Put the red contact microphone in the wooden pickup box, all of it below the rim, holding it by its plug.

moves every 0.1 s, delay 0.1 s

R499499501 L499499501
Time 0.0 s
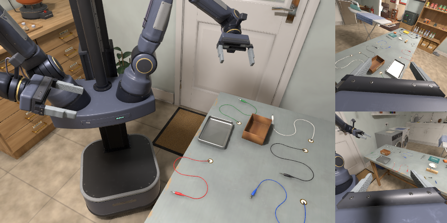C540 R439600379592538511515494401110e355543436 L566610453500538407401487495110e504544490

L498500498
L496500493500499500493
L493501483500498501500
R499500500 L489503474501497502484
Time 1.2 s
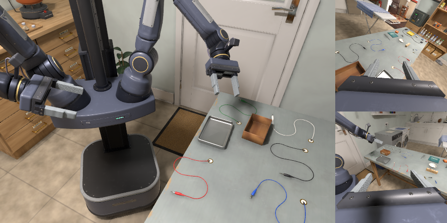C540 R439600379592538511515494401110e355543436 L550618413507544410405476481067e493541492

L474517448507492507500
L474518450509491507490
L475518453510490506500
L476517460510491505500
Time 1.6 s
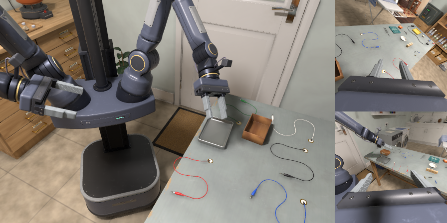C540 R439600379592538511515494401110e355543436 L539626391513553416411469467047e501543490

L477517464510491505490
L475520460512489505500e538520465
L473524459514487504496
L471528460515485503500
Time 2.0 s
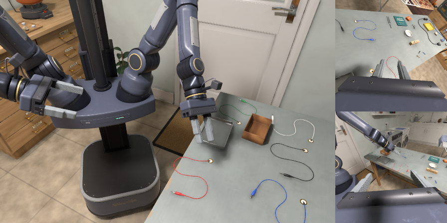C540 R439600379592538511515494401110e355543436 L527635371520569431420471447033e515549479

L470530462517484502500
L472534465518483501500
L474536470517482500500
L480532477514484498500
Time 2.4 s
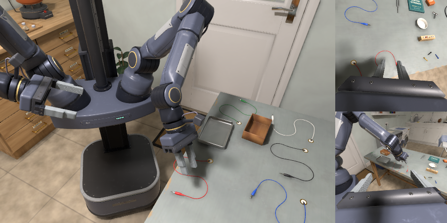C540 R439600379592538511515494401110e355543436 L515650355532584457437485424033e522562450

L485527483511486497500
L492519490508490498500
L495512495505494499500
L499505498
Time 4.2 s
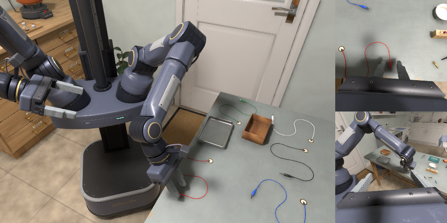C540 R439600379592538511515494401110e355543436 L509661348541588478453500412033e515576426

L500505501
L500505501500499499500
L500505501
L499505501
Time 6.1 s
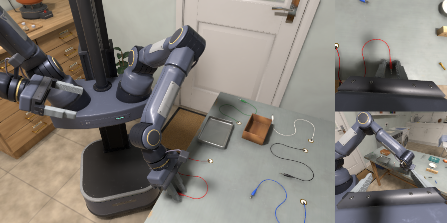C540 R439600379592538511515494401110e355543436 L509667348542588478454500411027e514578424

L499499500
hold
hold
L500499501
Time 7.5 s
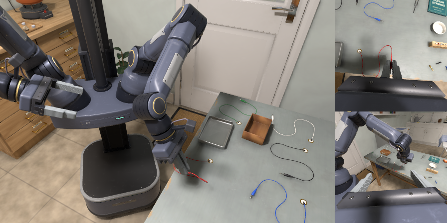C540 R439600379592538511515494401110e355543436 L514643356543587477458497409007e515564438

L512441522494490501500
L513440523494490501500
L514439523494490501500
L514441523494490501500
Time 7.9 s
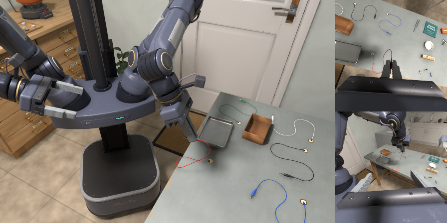C540 R439600379592538511515494401110e355543436 L518621364545586475470488405007e513554455

L515442523494490501500
L515440523493490501500
L515440521493490501500
L515440520493490501500
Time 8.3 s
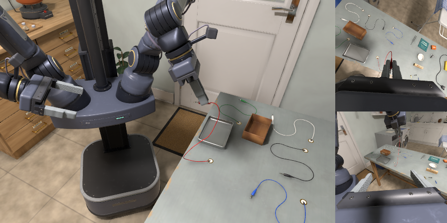C540 R439600379592538511515494401110e355543436 L525593375547584473486477404007e510548468

L515440519493490501500
L515442517493490501500
L516446516493490501500
L517453515494490501500
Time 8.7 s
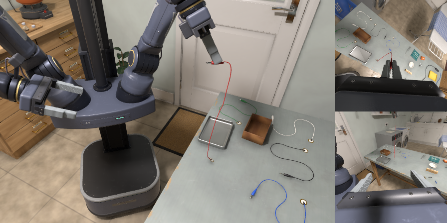C540 R439600379592538511515494401110e355543436 L531570382549583472499468405007e507546473

L520462516494490502500
L523472517493490502500
L528481521494490502500
L532486526494490503500
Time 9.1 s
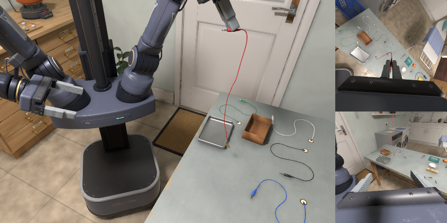C540 R439600379592538511515494401110e355543436 L540551389550581471515459410007e507546472

L536492529494490503500
L539495531494490503500
L539497532494491503500
L537499532495492502500
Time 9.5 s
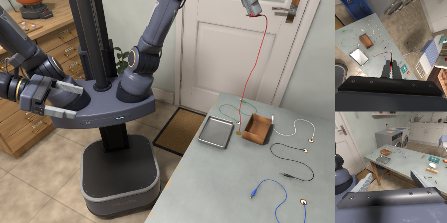C540 R439600379592538511515494401110e355543436 L556547400551581472530452417007e507545477

L534500530496493502500
L531501527497495502500
L526503523497497501500
L522505520498498500500
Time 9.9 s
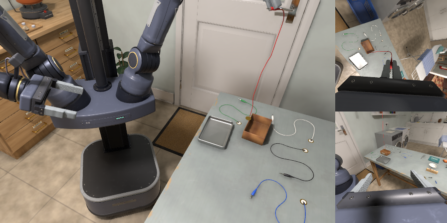C540 R439600379592538511515494401110e355543436 L570547411550582472539449424007e507545482

L518506518
L516506516
L513504513
L510502510
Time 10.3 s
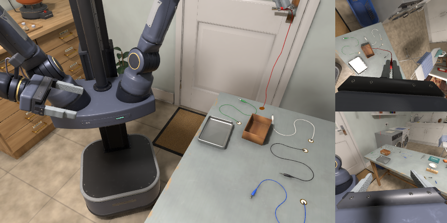C540 R439600379592538511515494401110e355543436 L579550419550581471541448426007e506545485

L505500506
hold
hold
L499499501
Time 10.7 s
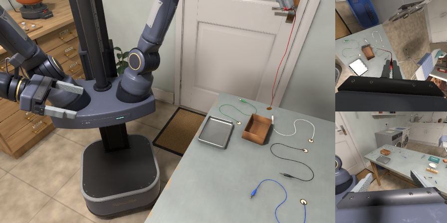C540 R439600379592538511515494401110e355543436 L583551422550581471541448426007e506545486

hold
hold
hold
L498500501
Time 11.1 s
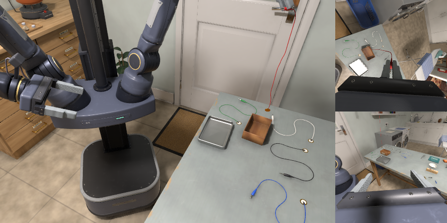C540 R439600379592538511515494401110e355543436 L583551422551581471541448426007e506545485

hold
hold
hold
hold
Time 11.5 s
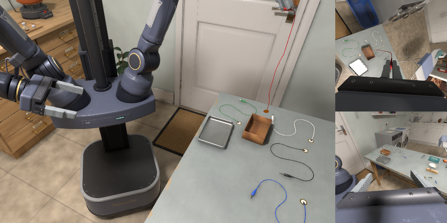C540 R439600379592538511515494401110e355543436 L583551422551581471541448426007e506545486

hold
hold
hold
hold
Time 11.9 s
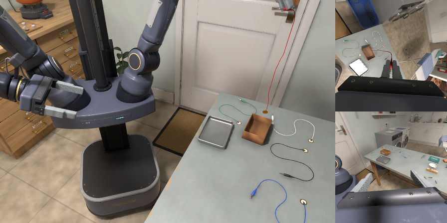C540 R439600379592538511515494401110e355543436 L583551422551581471541448426007e506545486

hold
hold
hold
hold
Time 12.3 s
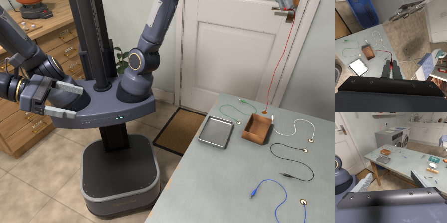C540 R439600379592538511515494401110e355543436 L583551422551581471541448426007e506545486

hold
hold
hold
hold
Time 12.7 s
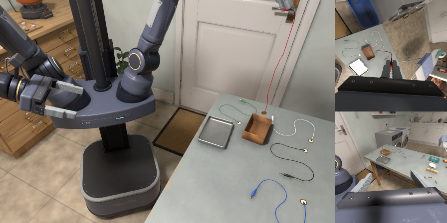C540 R439600379592538511515494401110e355543436 L583551422551581471541448426007e506545486

hold
hold
hold
hold
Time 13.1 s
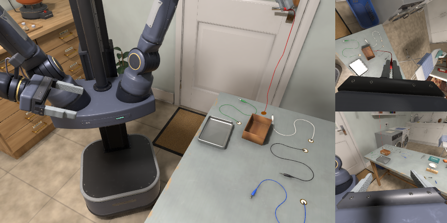C540 R439600379592538511515494401110e355543436 L583551422551581471541448426007e506545486

hold
hold
hold
hold
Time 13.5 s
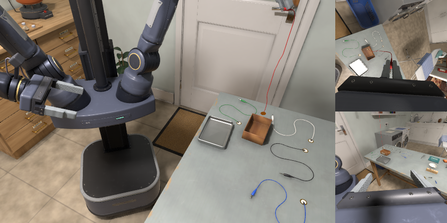C540 R439600379592538511515494401110e355543436 L583551422551581471541448426007e506545486

hold
hold
hold
hold
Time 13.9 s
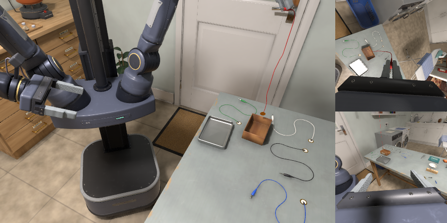C540 R439600379592538511515494401110e355543436 L583551422551581471541448426007e506545486

hold
hold
hold
hold
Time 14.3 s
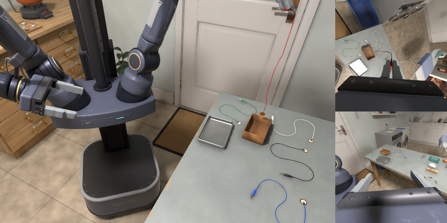C540 R439600379592538511515494401110e355543436 L583551422551581471541448426007e506545486

hold
hold
L507509500505507497500
L514520499510515494500
L517526497513521493500
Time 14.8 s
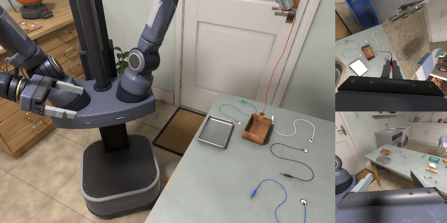C540 R439600379592538511515494401110e355543436 L584552422551581471538449423007e506545486

L514525495514522492500
L511526493515524492500
L508526491516525491500
L507525491516527490500
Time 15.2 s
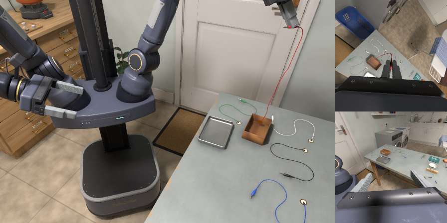C540 R439600379592538511515494401110e355543436 L591564419551581472505465407007e507545485

L507525493517528490500
L506524496518529491500
L506523498519529492500
L507522501520530493500e510505499
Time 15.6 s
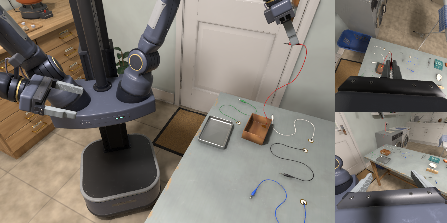C540 R439600379592538511515494401110e355543436 L594575416550582472463491408007e509546485

L507520503520531494500
L507520506519531495500
L506519506518530496500
L503511505512519497500
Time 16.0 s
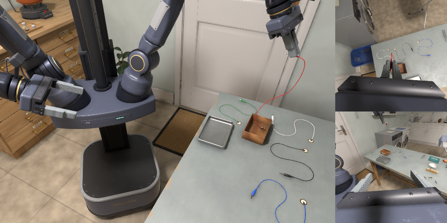C540 R439600379592538511515494401110e355543436 L597583416547584474430517431007e513548484

hold
hold
hold
hold
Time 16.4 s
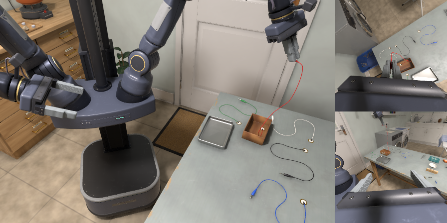C540 R439600379592538511515494401110e355543436 L598588418544586476417528451007e514549483

hold
hold
hold
hold
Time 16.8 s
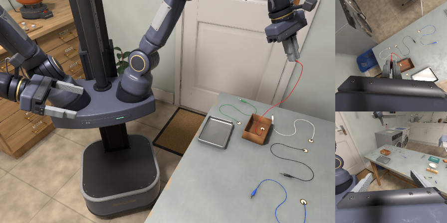C540 R439600379592538511515494401110e355543436 L598588418544586476418528451007e514549483

hold
hold
hold
hold
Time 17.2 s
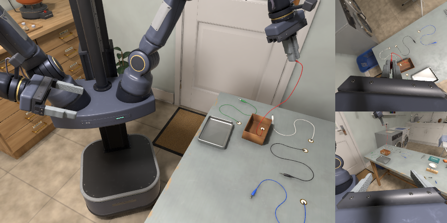C540 R439600379592538511515494401110e355543436 L598588418544586476418528451007e514549483

hold
hold
hold
L500508502507514497500
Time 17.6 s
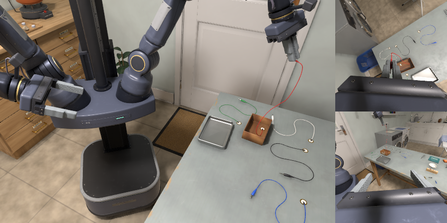C540 R439600379592538511515494401110e355543436 L598588418544586476418528451007e514549483

L502518503513527495500
L501523503516531495500
L498525504517531496500
L494526503516530497500
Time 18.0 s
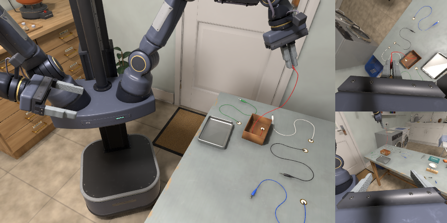C540 R439600379592538511515494401110e355543436 L599595418541588476409539490007e516549484

L492527502515530499500
L491527502515529500500
L490528503514529500500
L489529503513528501500
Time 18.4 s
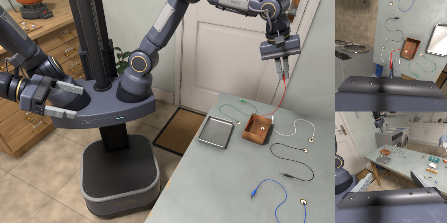C540 R439600379592538511515494401110e355543436 L597606419534592480414539532007e518551483

L488529503512527502500
L488529503511525502500
L488530503510524502500
L490531503509522503500
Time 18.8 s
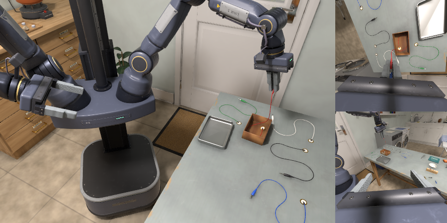C540 R439600379592538511515494401110e355543436 L591620420524596486437527573007e521553483

L492531503508520504500
L494532503507519505500
L496533504506518505500
L498532503505516505500
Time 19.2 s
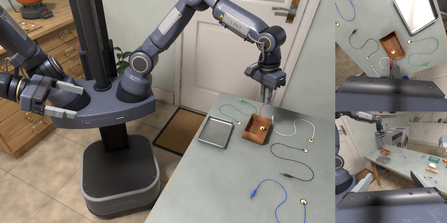C540 R439600379592538511515494401110e355543436 L589633421516598491457515589007e527557482

L499532503505515505500
L501530502504514505500
L502529502504514505500
L504527501504513504500
